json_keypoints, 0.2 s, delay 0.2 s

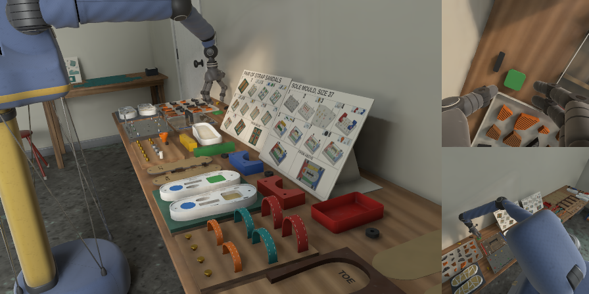R 921 2 56, 0 -1 -100, -97 -23 0, 66, tips 0 -45 173, 15 43 174, -15 43 173. Base. Camera -34 -1858 474, 43 84 -32, 87 -48 -9
{"arm": {"points": [921.2, 3.0, 175.5, 963.0, 12.4, 55.5, 879.3, -7.7, 55.6], "thumb": [0.0, -45.3, 172.7], "index": [15.2, 43.4, 173.5], "middle": [-15.2, 43.4, 173.5]}, "base": [0.0, 0.0, 0.000]}

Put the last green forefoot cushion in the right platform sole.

{"arm": {"points": [922.9, 1.7, 169.9, 964.7, 10.9, 49.8, 880.9, -8.5, 50.0], "thumb": [0.0, -44.4, 171.9], "index": [15.2, 43.4, 173.6]}}
